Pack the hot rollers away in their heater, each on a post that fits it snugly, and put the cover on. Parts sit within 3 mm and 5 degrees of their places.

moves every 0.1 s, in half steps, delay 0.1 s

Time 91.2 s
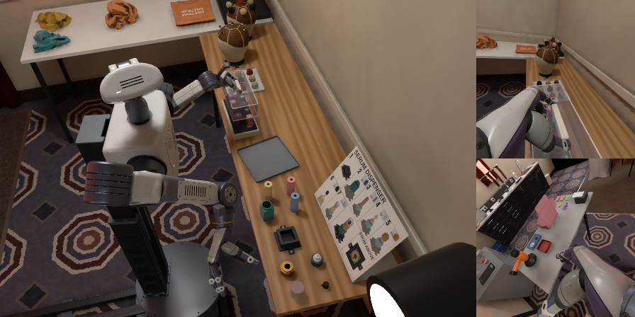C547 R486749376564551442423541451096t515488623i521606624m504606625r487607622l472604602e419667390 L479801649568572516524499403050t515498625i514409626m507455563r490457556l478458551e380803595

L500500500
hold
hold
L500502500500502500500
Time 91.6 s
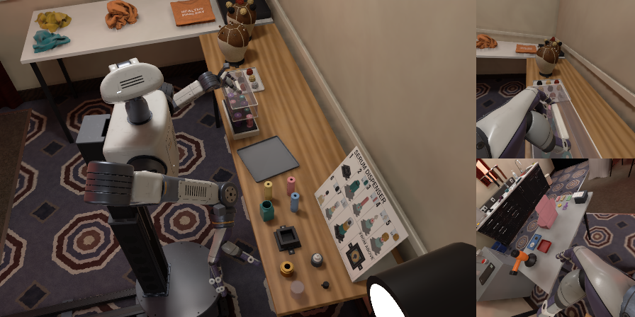C547 R486749376564551442423541451096t515488623i521606624m504606625r487607622l472604602e419667390 L479802649567572516524499403050t515498625i514409626m507455563r490457556l478458551e380803595

L500510502e492496501
L498526502e489500493
L498542502498500498500e488504484
L498556500e488510473
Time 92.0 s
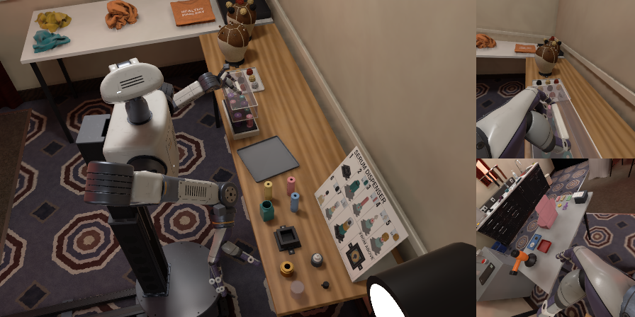C547 R486749376564551442423541451096t515488623i521606624m504606625r487607622l472604602e419667390 L479805649568572516523499403050t515498625i514409626m507455563r490457556l478458551e378803594

L500560500e490510471
L500554498e492510475
L500544498
L500528500
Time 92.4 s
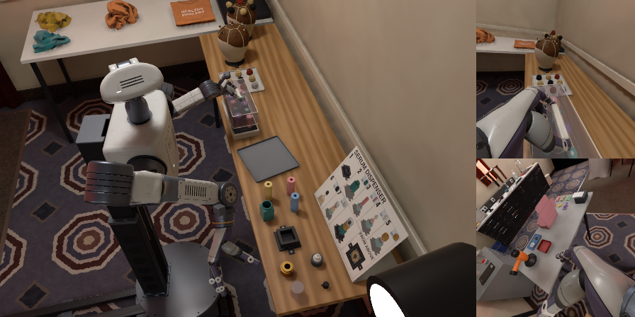C547 R486749376564551442423541451096t515488623i521606624m504606625r487607622l472604602e419667390 L479816649568572515523498403050t515498625i514409626m507455563r490457556l478458551e377805589

L500516500
L500506500
hold
hold
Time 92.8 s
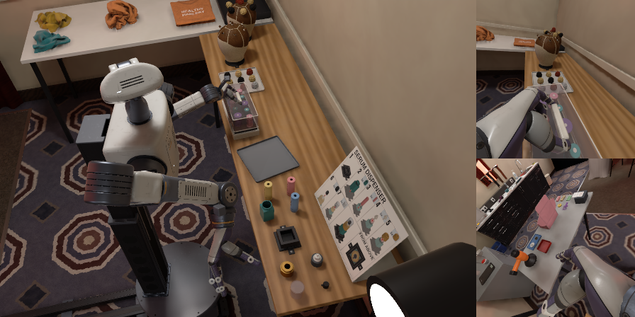C547 R486749376564551442423541451096t515488623i521606624m504606625r487607622l472604602e419667390 L479820650568572515523498403050t515498625i514409626m507455563r490457556l478458551e377805588

hold
hold
hold
L500496498
